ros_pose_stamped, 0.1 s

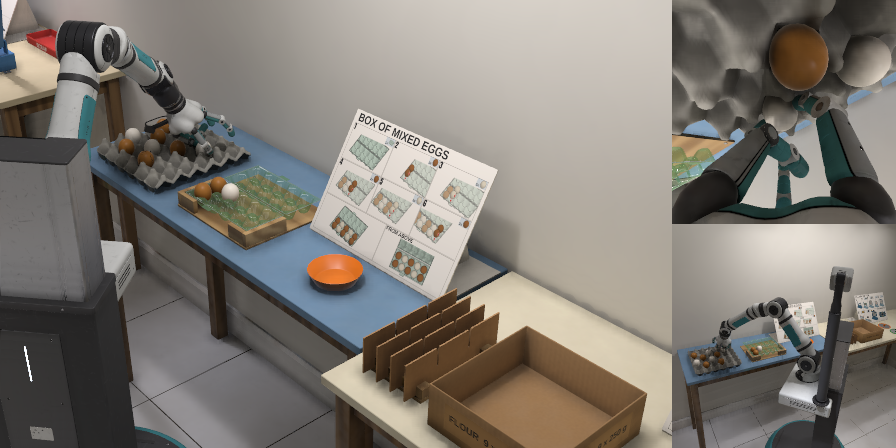R 726 -117 56, 39 -34 -86, 65 -56 51, 104, tips 0 28 100, 28 -9 151, 45 61 146, -45 61 146, -24 -7 150. Base. Camera -1527 -776 1137, 86 12 -50, 14 -99 0
pose: {position: {x: 0.7259, y: -0.1166, z: 0.0563}, orientation: {x: 0.875, y: 0.404, z: 0.109, w: 0.243}}
gripper: {position: 0.1038}
thumb: {thumb_x: 0.0000, thumb_y: 0.0280, thumb_z: 0.0998}
index: {index_x: 0.0282, index_y: -0.0091, index_z: 0.1513}
middle: {middle_x: 0.0447, middle_y: 0.0613, middle_z: 0.1464}
ring: {ring_x: -0.0447, ring_y: 0.0613, ring_z: 0.1464}
little: {little_x: -0.0235, little_y: -0.0075, little_z: 0.1505}
base: {forward: 0.0000, left: 0.0000, turn_left: 0.000}

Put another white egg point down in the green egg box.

pose: {position: {x: 0.7273, y: -0.1177, z: 0.0751}, orientation: {x: 0.875, y: 0.404, z: 0.109, w: 0.244}}
gripper: {position: 0.1034}
index: {index_x: 0.0209, index_y: -0.0080, index_z: 0.1493}
middle: {middle_x: 0.0444, middle_y: 0.0618, middle_z: 0.1464}
ring: {ring_x: -0.0444, ring_y: 0.0618, ring_z: 0.1464}
little: {little_x: -0.0171, little_y: -0.0065, little_z: 0.1484}
